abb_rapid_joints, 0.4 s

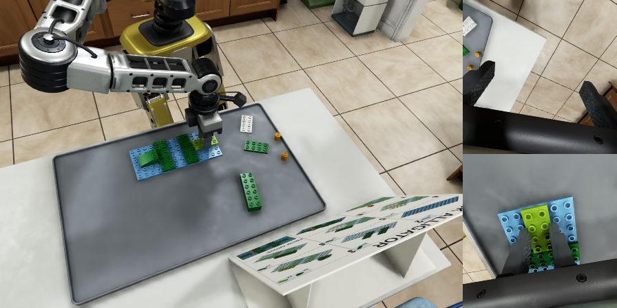R joints 91 40 -110 116 -98 72 0, 373 -140 35, 0 0 -100, 97 -23 0, 24. L joints 135 58 -103 112 -58 105 -125, 348 247 330, 0 0 -100, 0 100 0, 110. Torso joints 382. Base. Camera 834 -446 711, -45 40 -80, 59 80 6
T_ROB_R: MoveAbsJ [91.3,40.5,-110.1,115.7,-97.6,72.2,-0.5], vmax, fine, tool0;
T_ROB_R: g_MoveTo 24.5;
T_ROB_L: MoveAbsJ [135.2,57.8,-103.4,111.8,-58.4,104.6,-124.7], vmax, fine, tool0;
T_ROB_L: g_MoveTo 110.0;
Set_torso [382.4];
Set_base [0.0,0.0,0.0];

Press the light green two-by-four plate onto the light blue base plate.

T_ROB_R: MoveAbsJ [90.2,40.1,-110.6,114.9,-98.7,71.4,-0.5], vmax, fine, tool0;
T_ROB_R: g_MoveTo 0.4;
T_ROB_L: MoveAbsJ [135.1,57.7,-103.5,111.6,-58.4,104.6,-124.8], vmax, fine, tool0;
